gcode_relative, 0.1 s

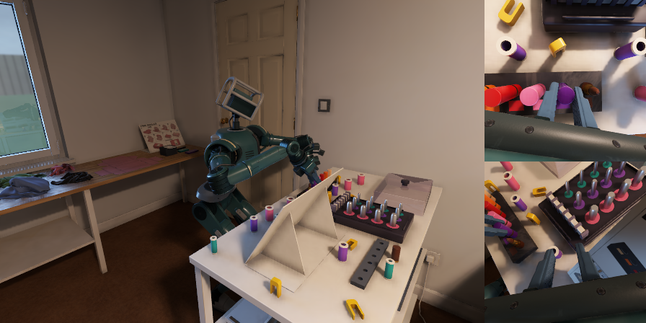R 486 -205 183, 44 45 -77, 71 -70 -1, 33. L 449 10 93, 33 -18 -93, -52 -85 -1, 23. Base. Camera 631 -1292 603, -39 87 -30, 92 40 -3

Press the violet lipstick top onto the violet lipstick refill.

T2 G91 G1 X-0.3 Y-0.1 Z1.0 A0.0 B0.0 C0.0 S12.7
